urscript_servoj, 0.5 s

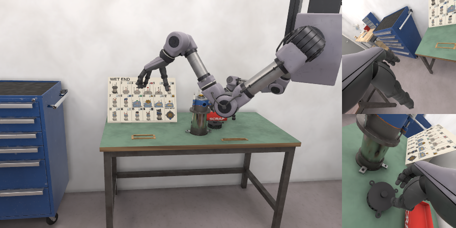R joints 16 36 70 58 -61 -41, 525 -504 117, 0 1 -100, 92 40 0, 34, tips 15 22 124, 23 71 125, 5 71 125, -11 40 66, -27 37 59. L joints 39 3 105 3 -107 1, 589 285 412, 0 0 -100, -100 0 0, 96, tips 15 12 123, 26 -105 124, 5 -106 125, -16 -106 122, -40 -102 103. Torso joints 518. Base. Camera 32 1279 653, 41 -86 -30, -90 -44 4
servoj([0.2874, 0.6296, 1.2200, 1.0165, -1.0582, -0.7240]) # right
rq_move(164) # right
set_thumb([0.015, 0.022, 0.124]) # right
set_index([0.023, 0.071, 0.125]) # right
set_middle([0.005, 0.071, 0.125]) # right
set_ring([-0.011, 0.040, 0.066]) # right
set_little([-0.027, 0.037, 0.059]) # right
servoj([0.6833, 0.0493, 1.8384, 0.0512, -1.8753, 0.0131]) # left
rq_move(0) # left
set_thumb([0.015, 0.012, 0.123]) # left
set_index([0.026, -0.105, 0.124]) # left
set_middle([0.005, -0.106, 0.125]) # left
set_ring([-0.016, -0.106, 0.122]) # left
set_little([-0.040, -0.102, 0.103]) # left
set_torso([0.518])
set_base([0.000, 0.000, 0.0000])

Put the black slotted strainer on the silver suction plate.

servoj([0.3483, 0.6043, 1.0643, 1.0702, -1.0540, -0.9252]) # right
rq_move(165) # right
set_index([0.023, 0.072, 0.125]) # right
set_little([-0.027, 0.037, 0.060]) # right
servoj([0.6837, 0.0499, 1.8381, 0.0526, -1.8757, 0.0139]) # left
set_base([0.000, 0.000, 0.0001])
